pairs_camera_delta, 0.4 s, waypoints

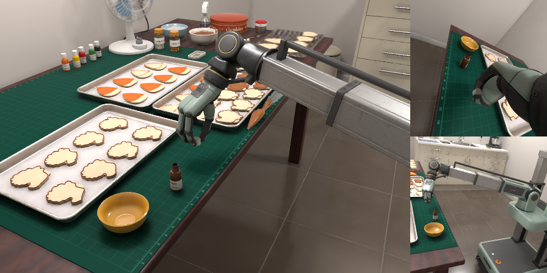R -19 5 911, -2 87 48, -83 25 -49, 14, tips 15 34 124, 23 62 125, 6 62 125, -10 41 60. Camera 535, 0 -86 -51

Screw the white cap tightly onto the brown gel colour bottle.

position x=-31 y=+4 z=-101 rotation rx=-0.3 ry=-4.2 rz=-2.5 grip=-14 thumb thumb_x=+0 thumb_y=+3 thumb_z=-1 index index_x=+0 index_y=-2 index_z=-1 middle middle_x=+0 middle_y=-2 middle_z=+0 ring ring_x=+0 ring_y=+0 ring_z=+1
